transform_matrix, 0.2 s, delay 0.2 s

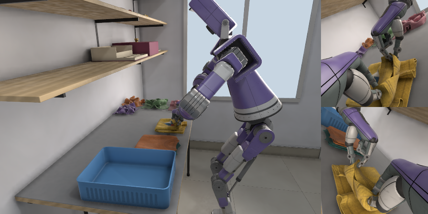R 335 -93 57, 23 23 -95, 67 67 32, 0, tips 16 39 123, 17 54 124, 7 45 63, -10 43 56. L 340 16 57, 20 -25 -95, -60 73 -32, 0, tips 16 -39 123, 16 -56 124, 6 -45 63, -10 -44 56. Base. Camera 191 1211 569, 20 -93 -32, -98 -20 -3
right matrix: -0.703 0.674 0.225 0.335 0.711 0.666 0.225 -0.093 0.002 0.319 -0.948 0.057; gripper: 0.000; thumb: 0.016 0.039 0.123; index: 0.017 0.054 0.124; middle: 0.007 0.045 0.063; ring: -0.010 0.043 0.056
left matrix: -0.770 -0.605 0.202 0.340 -0.638 0.730 -0.246 0.016 0.001 -0.319 -0.948 0.057; gripper: 0.000; thumb: 0.016 -0.039 0.123; index: 0.016 -0.056 0.124; middle: 0.006 -0.045 0.063; ring: -0.010 -0.044 0.056
base: 0.000 0.000 0.000

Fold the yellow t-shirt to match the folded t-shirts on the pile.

right matrix: -0.703 0.668 0.244 0.328 0.711 0.660 0.241 -0.093 0.000 0.343 -0.939 0.039; thumb: 0.017 0.055 0.117; index: 0.019 0.038 0.117
left matrix: -0.771 -0.600 0.214 0.332 -0.637 0.724 -0.265 0.016 0.004 -0.341 -0.940 0.038; thumb: 0.017 -0.054 0.117; index: 0.019 -0.039 0.117; middle: 0.006 -0.044 0.063
